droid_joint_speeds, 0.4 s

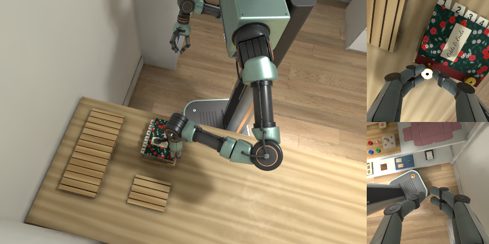R joints -30 0 138 23 -100 31, 276 -149 83, 12 38 -92, 91 -42 -6, 8, tips 0 -13 146, 12 12 146, -12 12 147. L joints -23 67 124 57 -83 123, 332 404 106, 1 4 -100, 3 -100 -4, 14, tips 0 17 145, 12 -13 146, -12 -15 147. Torso joints 772. Base. Camera 380 802 1245, -8 -42 -90, -100 7 5

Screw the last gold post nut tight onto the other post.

[0.00, 0.00, 0.00, 0.00, 0.00, 0.00, 0.94, 0.000, 0.000, 0.000, 0.000, 0.000, 0.000, 0.000, 0.000, 0.000, -0.02, 0.02, 0.01, 0.01, 0.02, 0.02, 1.00, 0.000, 0.000, 0.000, 0.000, 0.000, 0.000, 0.000, 0.000, 0.000, 0.000, 0.000, 0.000, 0.000]
